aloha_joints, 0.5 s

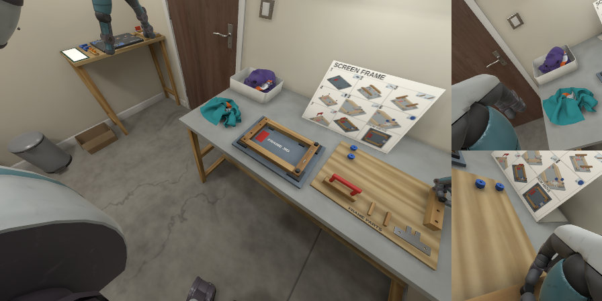R joints 78 71 -62 80 97 -46 -30, 750 -563 40, 0 0 -100, 88 47 0, 3, tips 24 40 133, 27 73 135, 9 54 88. L joints 36 79 28 119 82 -95 24, 541 517 445, 0 0 -100, -100 0 0, 119, tips 21 13 152, 30 -130 154, 6 -130 154. Torso joints 452. Base. Camera 197 35 602, 55 29 -78, 46 -89 0
[0.635, 1.386, 0.481, 2.081, 1.431, -1.659, 0.420, 1.00, 0.021, 0.013, 0.152, 0.030, -0.130, 0.154, 0.006, -0.130, 0.154, 1.355, 1.239, -1.087, 1.398, 1.700, -0.796, -0.519, 0.02, 0.024, 0.040, 0.133, 0.027, 0.073, 0.135, 0.009, 0.054, 0.088, 0.452, 0.000, 0.000, 0.000]

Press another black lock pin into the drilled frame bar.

[0.635, 1.386, 0.481, 2.080, 1.431, -1.659, 0.420, 1.00, 0.021, 0.013, 0.152, 0.030, -0.130, 0.154, 0.006, -0.130, 0.154, 1.375, 1.253, -1.071, 1.418, 1.692, -0.831, -0.497, 0.00, 0.025, 0.045, 0.131, 0.028, 0.067, 0.133, 0.009, 0.054, 0.081, 0.452, 0.000, 0.000, 0.000]
